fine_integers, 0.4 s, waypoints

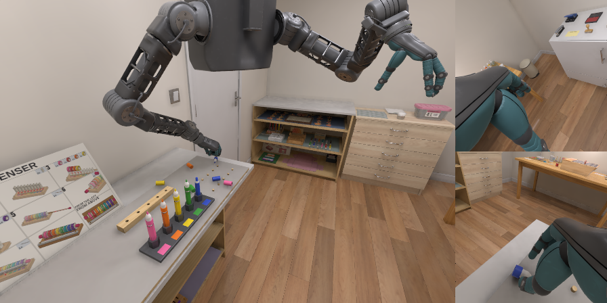R -141 -39 64, -29 28 -92, 69 72 1, 20, tips 15 22 124, 16 72 125, 6 43 74, -10 40 66. L 543 168 477, 0 0 -100, -100 0 0, 96, tips 15 12 123, 21 -106 124, 4 -106 125, -13 -107 122. Base. Camera 749 -546 570, -75 50 -43, 56 83 -1
-14099,-3925,6390,-10225,-25533,-2218,2037,1543,2213,12403,1557,7169,12532,647,4331,7415,-991,4036,6575,54273,16795,47718,22218,-22206,0,9600,1511,1199,12309,2107,-10566,12423,401,-10621,12530,-1250,-10690,12154,0,0,0

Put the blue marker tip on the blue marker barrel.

-15122,-2419,3090,-10116,-25638,-2087,2071,1556,2144,12407,1556,7196,12534,645,4366,7387,-993,4036,6585,54261,16799,47719,22222,-22202,3,9600,1511,1199,12309,2107,-10566,12423,401,-10621,12529,-1250,-10690,12154,-1,1,0
